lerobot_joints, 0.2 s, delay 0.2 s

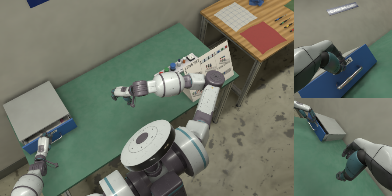R joints 95 60 -67 133 56 -70 42, 614 -136 282, 14 0 -99, 85 51 12, 69, tips 21 13 154, 30 103 155, 6 103 155. L joints 107 73 -119 101 84 26 -3, 752 368 118, 62 -35 -71, -61 35 -71, 0, tips 21 -51 153, 30 -66 154, 6 -62 154. Torso joints 474. Base. Camera -260 201 1742, 46 -27 -85, -57 -82 -5
{"right_j1.pos": 95.1, "right_j2.pos": 60.2, "right_j3.pos": -67.4, "right_j4.pos": 133.0, "right_j5.pos": 55.9, "right_j6.pos": -69.7, "right_j7.pos": 41.8, "right_grip.pos": 58, "right_thumb_x.pos": 21.3, "right_thumb_y.pos": 12.9, "right_thumb_z.pos": 153.7, "right_index_x.pos": 30.2, "right_index_y.pos": 102.7, "right_index_z.pos": 154.8, "right_middle_x.pos": 5.7, "right_middle_y.pos": 102.8, "right_middle_z.pos": 154.8, "left_j1.pos": 107.4, "left_j2.pos": 73.3, "left_j3.pos": -119.2, "left_j4.pos": 101.0, "left_j5.pos": 83.9, "left_j6.pos": 26.1, "left_j7.pos": -3.2, "left_grip.pos": 0, "left_thumb_x.pos": 20.9, "left_thumb_y.pos": -51.4, "left_thumb_z.pos": 152.7, "left_index_x.pos": 30.1, "left_index_y.pos": -66.5, "left_index_z.pos": 154.5, "left_middle_x.pos": 5.9, "left_middle_y.pos": -62.5, "left_middle_z.pos": 153.6, "t1.pos": 474.4, "forward.pos": 0.0, "left.pos": 0.0, "turn_left.pos": 0.0}

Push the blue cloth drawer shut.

{"right_j1.pos": 95.1, "right_j2.pos": 60.2, "right_j3.pos": -67.4, "right_j4.pos": 133.0, "right_j5.pos": 55.9, "right_j6.pos": -69.7, "right_j7.pos": 41.7, "right_grip.pos": 58, "right_thumb_x.pos": 21.4, "right_thumb_y.pos": 12.7, "right_thumb_z.pos": 153.7, "right_index_x.pos": 30.1, "right_index_y.pos": 102.7, "right_index_z.pos": 154.8, "right_middle_x.pos": 5.7, "right_middle_y.pos": 102.4, "right_middle_z.pos": 154.8, "left_j1.pos": 107.3, "left_j2.pos": 72.2, "left_j3.pos": -118.8, "left_j4.pos": 99.5, "left_j5.pos": 83.5, "left_j6.pos": 25.8, "left_j7.pos": -2.1, "left_grip.pos": 0, "left_thumb_x.pos": 21.2, "left_thumb_y.pos": -53.6, "left_thumb_z.pos": 152.5, "left_index_x.pos": 29.6, "left_index_y.pos": -64.7, "left_index_z.pos": 154.3, "left_middle_x.pos": 5.7, "left_middle_y.pos": -63.2, "left_middle_z.pos": 154.4, "t1.pos": 474.4, "forward.pos": 0.1, "left.pos": -0.2, "turn_left.pos": 0.0}
